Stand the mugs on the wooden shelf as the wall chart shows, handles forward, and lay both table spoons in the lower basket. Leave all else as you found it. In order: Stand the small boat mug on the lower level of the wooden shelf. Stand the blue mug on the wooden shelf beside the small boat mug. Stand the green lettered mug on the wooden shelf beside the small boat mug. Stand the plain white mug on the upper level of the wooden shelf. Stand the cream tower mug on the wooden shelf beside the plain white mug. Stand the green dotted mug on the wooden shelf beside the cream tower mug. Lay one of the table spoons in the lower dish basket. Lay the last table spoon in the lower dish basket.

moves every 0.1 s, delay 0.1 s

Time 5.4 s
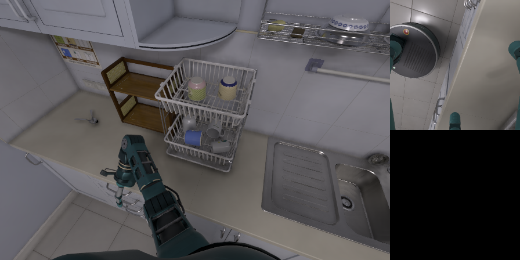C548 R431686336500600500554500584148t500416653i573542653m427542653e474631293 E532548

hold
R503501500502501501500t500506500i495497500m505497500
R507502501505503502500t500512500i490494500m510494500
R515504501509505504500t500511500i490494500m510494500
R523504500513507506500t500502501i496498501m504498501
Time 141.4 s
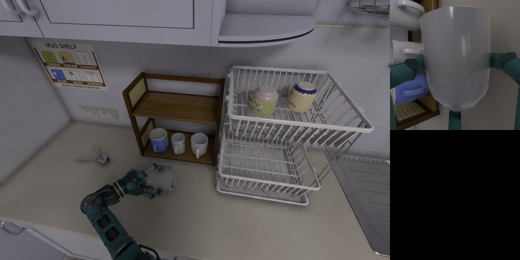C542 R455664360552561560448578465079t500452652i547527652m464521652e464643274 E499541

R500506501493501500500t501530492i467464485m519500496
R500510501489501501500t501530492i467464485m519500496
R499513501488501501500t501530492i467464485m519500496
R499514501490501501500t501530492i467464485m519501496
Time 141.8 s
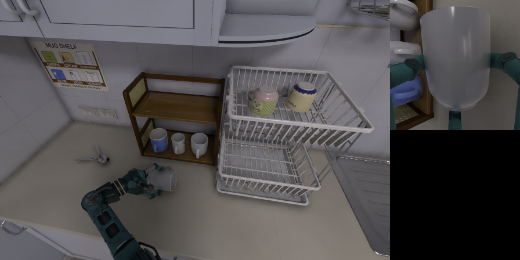C542 R455666361552566554447575460079t500452652i547527652m464521652e463642276 E499541

R500513500t501530492i467464485m519501496
R500509500498500500500t501530492i467464485m519501496
Rt501530492i467464485m520501496
Rt501530492i467463485m520501496
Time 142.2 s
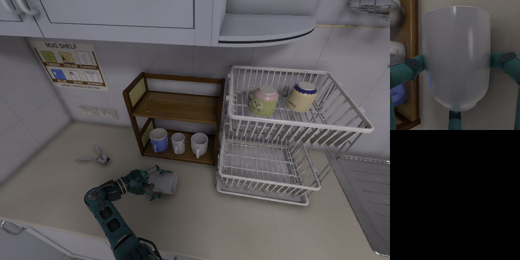C542 R455672361552571547446570453079t500452652i547527652m463521652e462641278 E499541

Rt501530492i467463485m520501496
Rt501530492i467463485m520502496
Rt501515497i480481495m509499498
Rt500501500i500500501m501500500
Rt500499500i501500500m499500500
Rt500499500i501500500m499501500
R500500499t500498500i500500499m498501500
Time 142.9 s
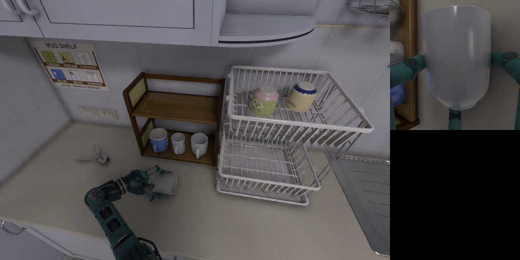C542 R455672361552571547446570453082t500451652i549528653m463521652e462640278 E499541

Rt500497500i501501500m497502500
Rt500492500i506504500m489507500
Rt500487500i511506500m484509500
Rt500488500i510506500m485509500
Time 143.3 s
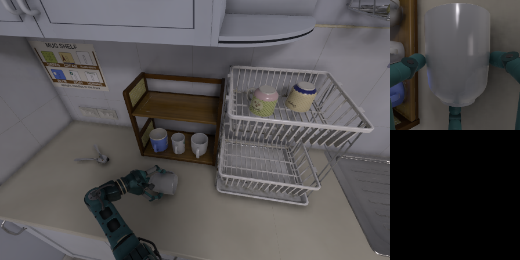C542 R455672361552571547446570453087t500448652i550529652m460523652e462640278 E499541

Ri505503500
Ri499500500
Ri497498500
hold
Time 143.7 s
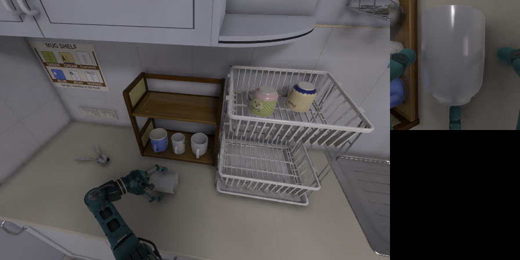C542 R455672361552571547446570453116t500435652i560534653m444532652e462640278 E499541

hold
hold
hold
R496490497
R492481493500500501500
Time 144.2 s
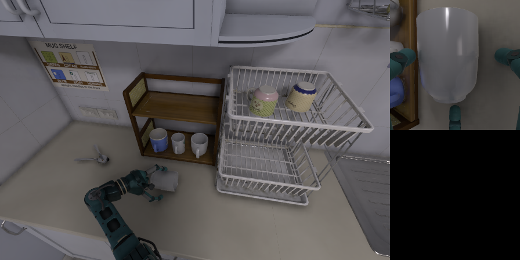C542 R455672361552571547446570453114t500435652i557533652m444533652e462640278 E499541

R491477491501501503500
R493479492503501506500
R497483496506502511500
R501487499509504517500
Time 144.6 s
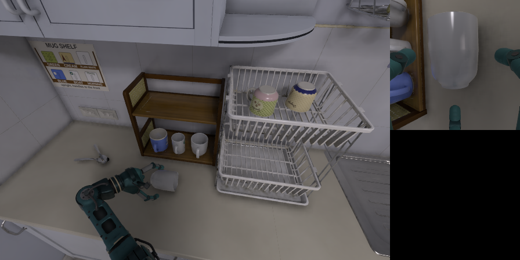C542 R451664358549572548443569455114t500435652i557533652m444533652e461641277 E499541

R505488501512506525500
R506487502515508532500
R507485502516510536500
R508484502516511537500
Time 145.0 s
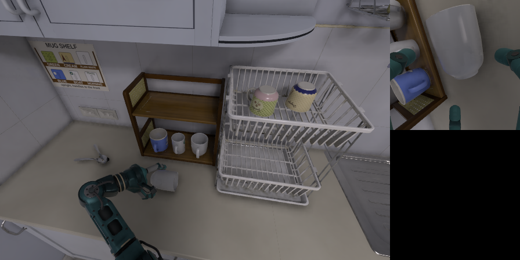C542 R452659358528577558420552470114t500435652i557533652m444533652e466644274 E499541

R509484501515512538500
R509484501514513539500
R509484502513513540500
R509485502511514541500
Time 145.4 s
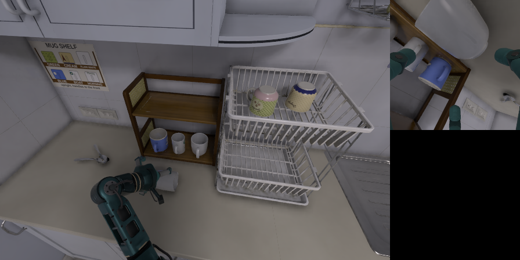C542 R454652359499569572400506493114t500435652i557533652m444533652e473647272 E499541

R509485502508514542500
R509485501506514543500
R509486501504514544500
R509488500501514546500
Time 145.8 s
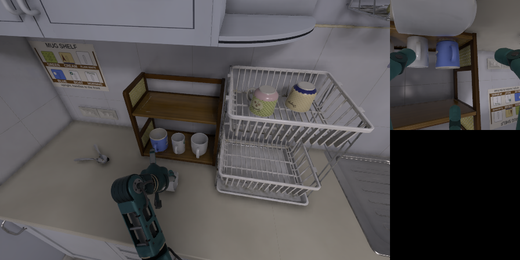C542 R457645360478552583415449509114t500435652i557533652m444533652e480650270 E499541

R510491500497513546500
R510495499493512546500
R510500499488511545500
R510504499484510543500
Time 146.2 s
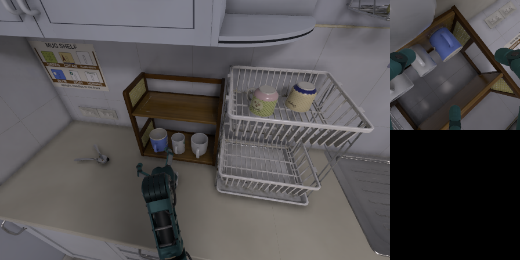C542 R461641360467535587466409523114t500435652i557533652m444533652e488651269 E499541

R511509499480510542500
R513512499477510542500
R514514498474511541500
R514514498472511540500
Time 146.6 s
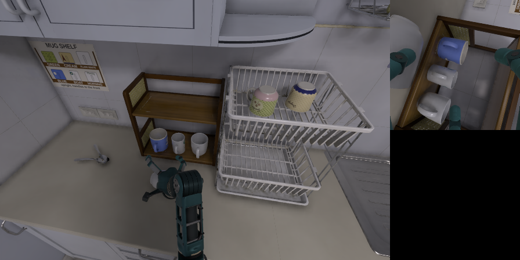C542 R466644360459535584527416548114t500435652i557533652m444533652e495652269 E499541

R514515498471511539500
R514515499470512539500
R514515498469512537500
R514514498469512536500
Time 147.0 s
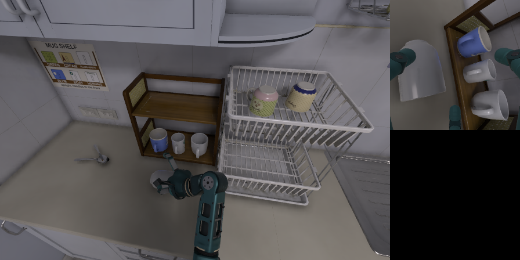C542 R472651359451543576571469563114t500435652i557533652m444533652e501651269 E499541

R514514498468512535500
R513515499467511534500
R512514499466510533500
R511514499466509532500
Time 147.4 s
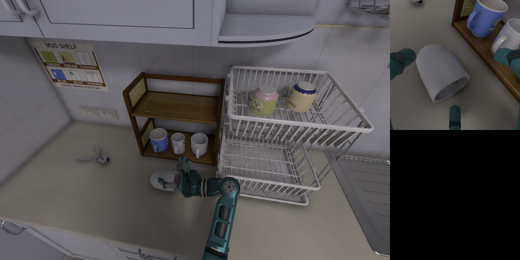C542 R477657358440547564580535549114t500435652i557533652m444533652e504651269 E499541

R510514499467508530500
R508513499469507527500
R506511499473506523500
R505510500477504520500
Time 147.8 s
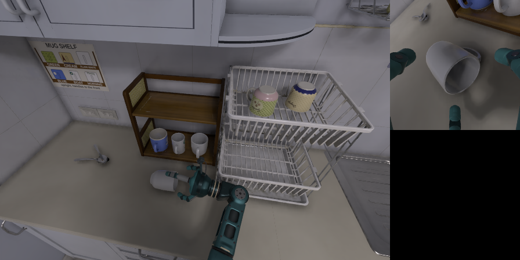C542 R481662357426545550557581512114t500435652i557533652m444533652e507650270 E499541

R503508501481503516500
R502506501485502512500
R501504500492501507500
R500502500497501503500
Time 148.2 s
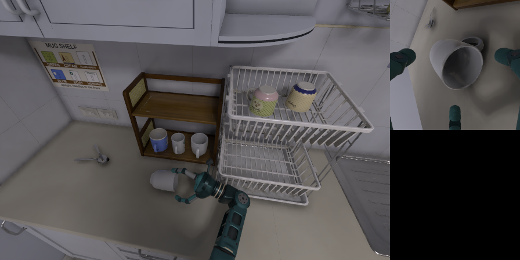C542 R482665357418539542537592487114t500435652i557533652m444533652e508650271 E499541

R500500500
hold
R499501501t500503500i498499500m503498500
R492505505499500501500t500504501i495497501m506497501
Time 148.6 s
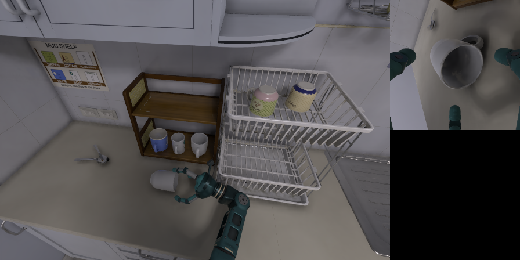C542 R483666357417537541533593482114t500435652i557533652m444533652e508650271 E499541

R484509509498499503500t500515501i481489500m519489500
R478511511t500501500i498499500m503498500
R478510511m495503500
R481508509
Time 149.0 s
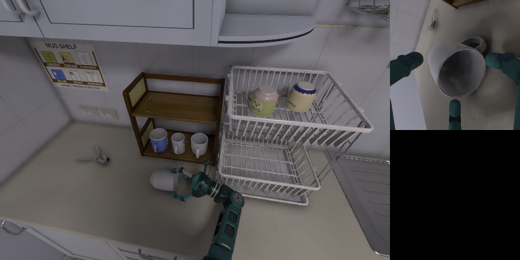C542 R477669360415536540531593481090t500444653i546526653m456526653e507649274 E499541

R486506506
R492503503
hold
hold
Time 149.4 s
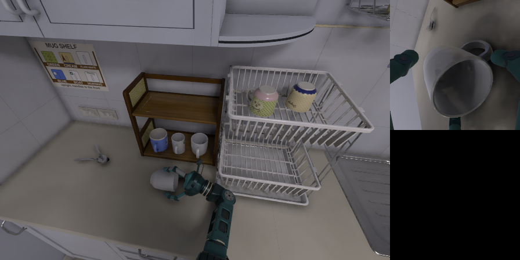C542 R471672363415536539531593481106t500438652i553531653m447531653e506648276 E499541

R500500500
Rt500505500i498499500m501499500
Rt500508500i496498500m503498500
Rt500506500
Rt500502500i496498500m504498500
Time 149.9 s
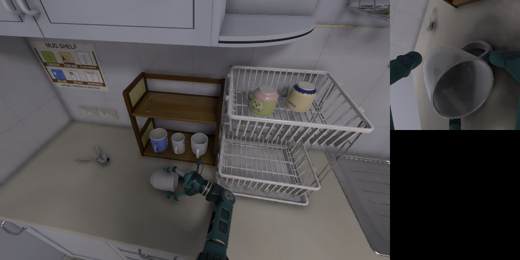C542 R471672363416536540531593481100t500444652i551529653m448530653e506648276 E499541

Ri496498500m504498500
Ri496498500m504498500
Rt500501500i496498500m504498500
Rt500504500i496498500m504498500
Rt500505500i500500499m504498500
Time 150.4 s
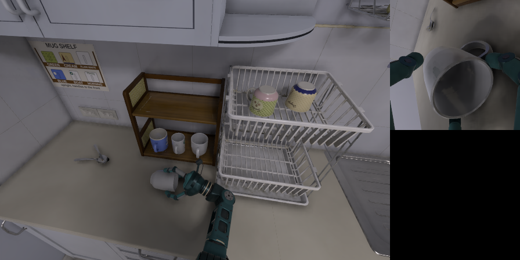C542 R471672363416536540531593481091t500445652i546527653m453527653e506648276 E499541

Rt500505500i501500500m499500500
Rt500505500
Rt500505500
Rt500505500
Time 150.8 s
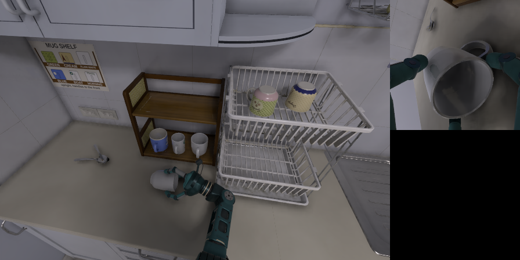C542 R471672363416536540531593481088t500452652i547527653m453527653e506648276 E499541

Rt500505500
Rt500505500
Rt500501500
Rt500511498i484491498m515491498
Rt500523493i469482492m531482492
R500499500t500531488i460477485m541477485
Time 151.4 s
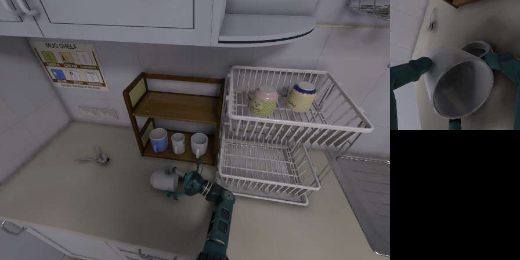C542 R471672363416536540531593481081t500458652i544526652m454526653e506648276 E499541

R500494500t500530489i462478486m540477486
R500488500
R500482500i464479487
R500481500
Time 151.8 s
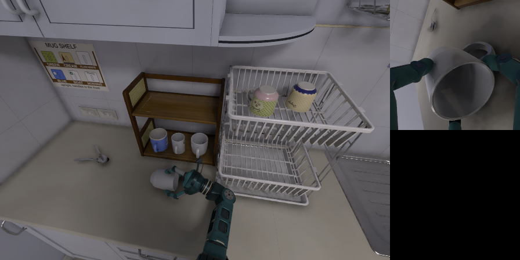C542 R471669363416536540531593481078t500460651i542524652m454526652e506649275 E499541

R500487500
R500494499
hold
hold
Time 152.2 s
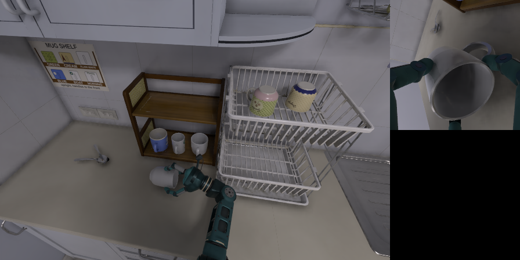C542 R471665363416536539531593481078t500460651i542524652m454526652e505649274 E499541

R499497499507500497500i464480487m540476485
R498495498515499492500
R495493497524497486500
R494492497531495482500t500528490i464480487m540476486
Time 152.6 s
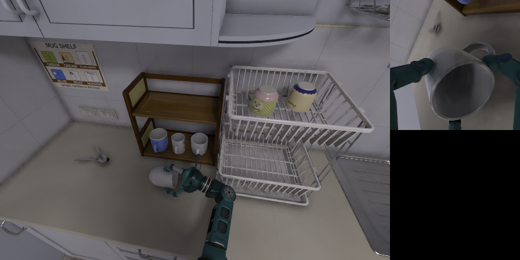C542 R470664362418537544539592493078t500460651i542524652m454526652e505649273 E499541

R492492496537493478500i464480487m540476486
R492492496541492476500i464480487m540475486
R492493497542491475500i464480487m540475486
R492494498542489475500i464480487m539475486
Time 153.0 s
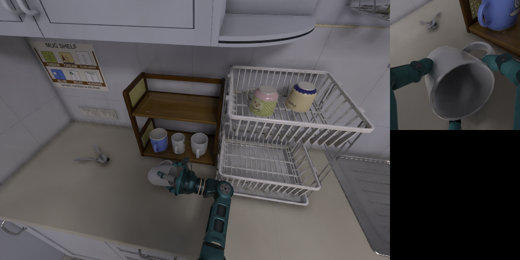C542 R468661362425537555561571535078t500460651i542524652m454526652e504650272 E499541

R492495499541487474500i464480487m539475486
R493496500541486474500i464480487m539475486
R494497501541484474500i464481487m539475486
R494498502541483474500i464481487m539475486
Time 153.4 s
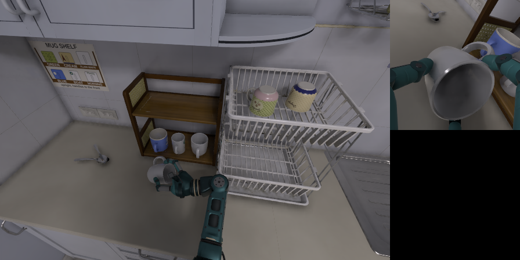C542 R465659361428530562568513572078t500460651i542524652m454526652e503649274 E499541

R494498503540482474500i464481487m539475486
R494499503539480474500i464481487m539475486
R495499503538478475500i464481487m539475485
R496499504537477476500i464481487m539474485
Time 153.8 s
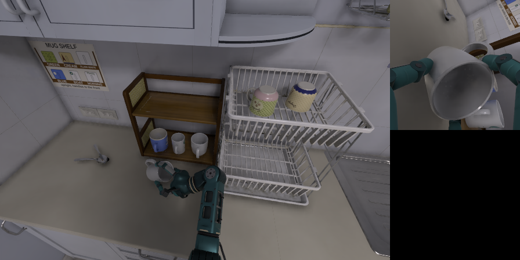C542 R462659362421524556535441573078t500460651i542524652m454526652e502648278 E499541

R497498504535475477500i463481487m539474485
R498497503533474477500i463481487m539474485
R498496502530472478500i463481487m539474485
R498496502527470479500i463481487m539474485
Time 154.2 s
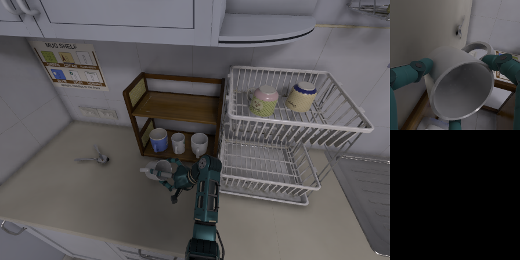C542 R460659363412529539488409540078t500460651i542524652m454526652e501645284 E499541

R499495502524469480500i463481487m539474485
R500495502522468480500i463481487m539474485
R500495502520468481500i463481487m539474485
R499494501517467481500i464482487m539473485
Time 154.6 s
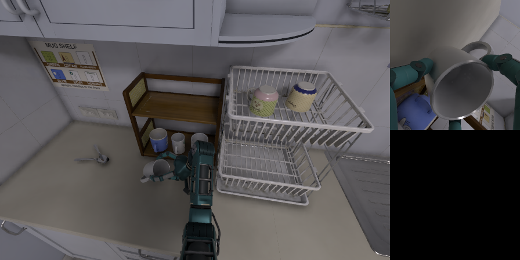C542 R460658364412547511453412495078t500460651i542524652m454526652e499639293 E499541

R499494500514468481500i464482487m539473485
R500494500512468480500i464482488m539473485
R500494500510468480500i464482488m539473485
R499494500508468480500i464482488m539473485
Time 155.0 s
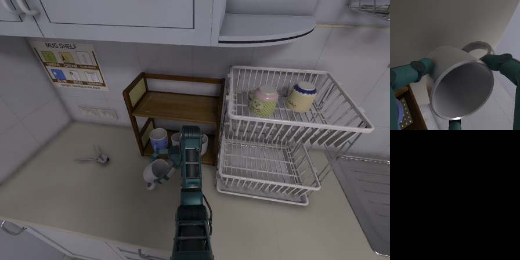C542 R460657363430570484442432455078t500460651i542524652m454526652e494632302 E499541

R499494499507469480500i464482488m539473485
R499495499506470479500i464482488m539473485
R499496499504472479500i464482488m539473485
R498497498503474479500i464482488m539473485
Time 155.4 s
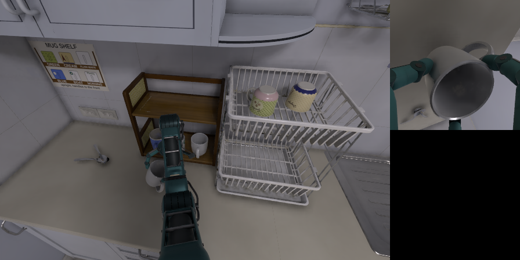C542 R461655363465588468452453426078t500460651i542524652m454526652e485625308 E499541

R499499498502477480500i464482488m539473485
R499499498501481482500i464482488m539473485
R499500499501484485500i464482488m539473485
R499501499501487488500i464482488m539473485
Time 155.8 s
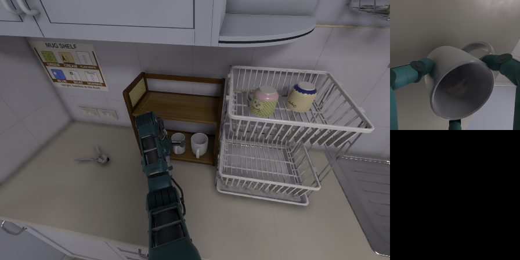C542 R462655362501593464466466412078t500460651i542524652m454526652e475621309 E499541

R500507499501491491500i465483488m539473485
R500512499500494494500i465483488m538473485
R500515499i465483488m538473485
R500513499500499499500i465483488m539473485
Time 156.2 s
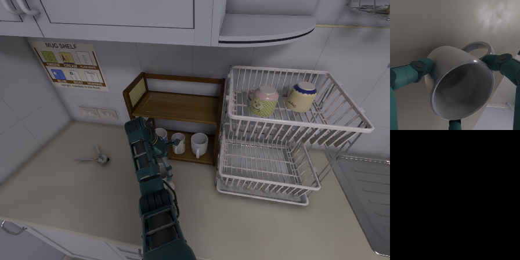C542 R462659362516592465474470408078t500460651i542524652m454526652e471622307 E499541

R501508499i465483489m539473485
Ri465483489m538473485
Ri465483488m538473485
Ri465483489m538473485
